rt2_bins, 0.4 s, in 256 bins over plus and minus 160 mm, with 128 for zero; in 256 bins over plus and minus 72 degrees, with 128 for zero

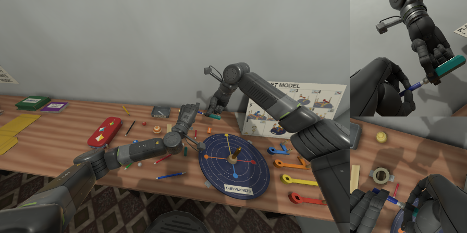R 562 -71 154, -54 38 -75, 76 -16 -63, 5, tips 15 32 108, 18 58 108, 7 45 63, -10 43 56, -21 42 51. L 586 -21 161, 83 -27 -49, -46 17 -87, 0, tips 16 -38 106, 19 -54 109, 6 -45 63, -10 -43 56, -22 -42 51. Head 9 38. Camera 139 13 553, 70 12 -70, 15 -99 -2

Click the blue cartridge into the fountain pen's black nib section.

0 128 128 128 128 128 128 255 128 128 128 128 128 128 128 128 128 128 128 128 128 128 128 129 131 128 128 128 128 254 128 128 128 128 128 128 128 128 128 128 128 128 128 128 128 128 128
